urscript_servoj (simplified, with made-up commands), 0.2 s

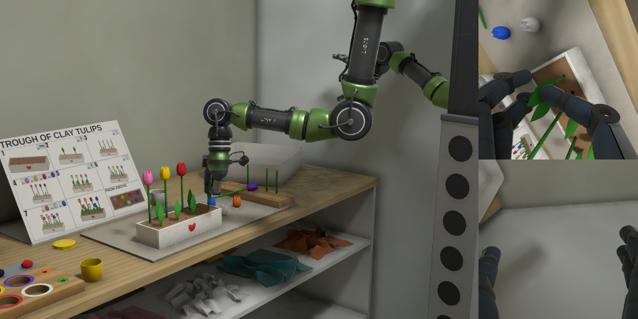R joints 4 -12 130 0 -75 0, 572 -253 372, 99 -7 -12, 12 0 99, 126, tips 0 -75 146, 12 74 147, -12 74 147. L joints 34 0 96 -12 -99 -63, 440 429 113, 44 -17 -88, -77 44 -47, 1, tips 0 -9 136, 12 -37 147, -12 -19 149. Torso joints 776. Base. Camera -872 1472 611, 73 -64 -23, -66 -75 0
right: servoj([0.0626, -0.2137, 2.2687, -0.0080, -1.3014, 0.0038])
right: rq_move(0)
right: set_thumb([0.000, -0.075, 0.146])
right: set_index([0.012, 0.074, 0.147])
right: set_middle([-0.012, 0.074, 0.147])
left: servoj([0.5981, -0.0024, 1.6837, -0.2160, -1.7240, -1.1031])
left: rq_move(252)
left: set_thumb([0.000, -0.009, 0.136])
left: set_index([0.012, -0.037, 0.147])
left: set_middle([-0.012, -0.019, 0.149])
set_torso([0.776])
set_base([0.000, 0.000, 0.0000])

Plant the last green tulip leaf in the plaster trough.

left: servoj([0.5733, 0.0290, 1.6422, -0.2485, -1.7561, -1.0887])
left: rq_move(255)
left: set_thumb([0.000, -0.016, 0.133])
left: set_index([0.012, -0.036, 0.147])
left: set_middle([-0.012, -0.003, 0.144])
